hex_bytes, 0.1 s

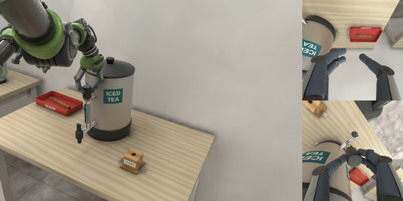R -215 443 917, -15 98 -9, -88 -18 -43, 24, tips 0 -21 144, 12 20 146, -12 21 146. L -444 416 1046, 25 84 48, -86 -4 51, 31, tips 0 25 145, 12 -24 146, -12 -24 147. Base. Camera 724, 4 46 89, 100 -10 0

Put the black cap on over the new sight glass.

8017FD8117FC7FD837ED5800800800800800800800800800800800800800800800C0B800800800800800800800800800800800800
